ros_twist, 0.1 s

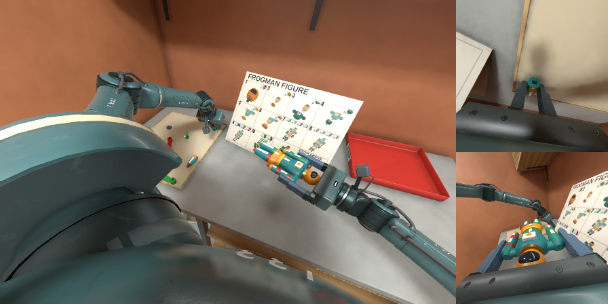R 438 174 156, -11 99 6, 99 11 1, 102. L 519 613 23, 43 22 -87, -46 89 0, 22. Base. Head 47 44. Camera 86 60 525, 49 53 -69, 73 -68 0

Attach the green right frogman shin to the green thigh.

right_twist: {linear: {x: 0.000, y: 0.000, z: 0.000}, angular: {x: 0.00, y: 0.00, z: 0.00}}
right_gripper: {position: 0.092}
left_twist: {linear: {x: -0.002, y: 0.003, z: 0.022}, angular: {x: 0.00, y: 0.00, z: 0.00}}
left_gripper: {position: 0.000}
cmd_vel: {linear: {x: 0.000, y: 0.000}, angular: {z: 0.00}}
head: {pan: 0.00, tilt: 0.00}
